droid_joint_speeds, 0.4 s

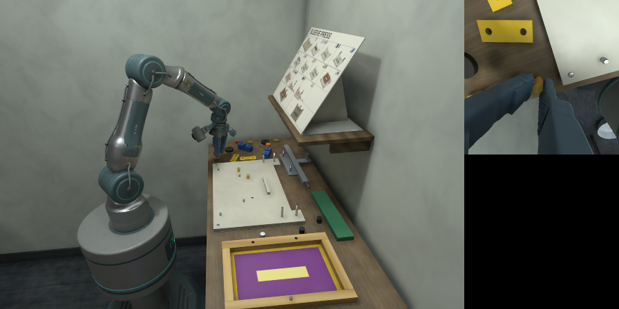R joints -39 21 109 11 52 -110, 385 336 858, -12 9 -99, -60 -80 0, 13. Torso joints 23. Base. Camera 404 -854 1491, 4 88 -48, 100 -7 -6

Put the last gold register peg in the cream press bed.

[0.54, -0.16, 0.20, -0.01, -0.03, 0.06, 0.89, 0.000, 0.000, 0.000, 0.000]
